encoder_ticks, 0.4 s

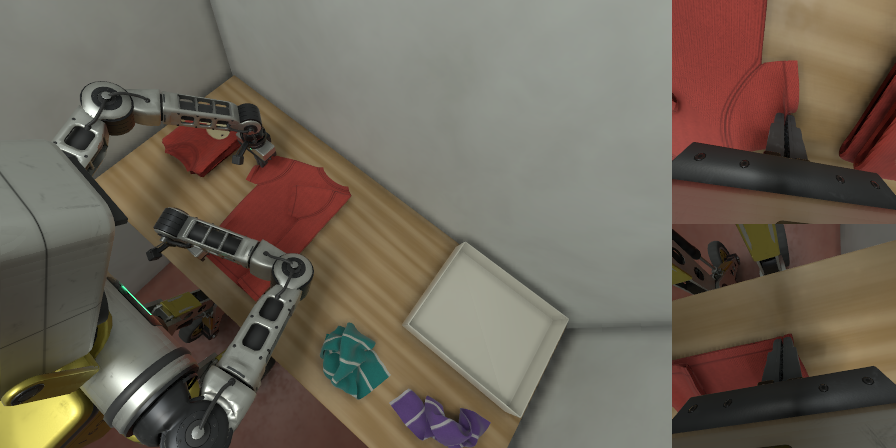R joints 68 -10 -97 99 -112 90 -70, 233 129 795, 0 1 -100, 0 100 1, 2. L joints 91 29 -117 68 -78 66 -143, 545 212 795, 1 0 -100, -1 100 0, 3. Torso joints 365. Base. Camera 258 -257 1653, 31 17 -94, 64 -76 8
2818,1930,946,3170,774,3076,1250,2,3089,2379,713,2821,1157,2796,417,3,365,0,0,2048

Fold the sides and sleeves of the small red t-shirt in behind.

2816,1931,942,3166,775,3074,1247,0,3084,2375,713,2818,1158,2794,416,1,364,0,0,2048
